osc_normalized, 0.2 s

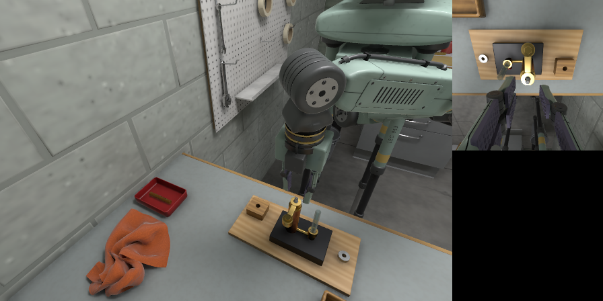R 699 -43 192, -15 0 -99, 1 -100 0, 34. Base. Camera 1053 34 559, -64 -47 -61, -54 84 -7

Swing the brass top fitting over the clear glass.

[-0.002, 0.001, 0.003, 0.000, 0.000, 0.008, 0.43, 0.000, 0.000, 0.000]
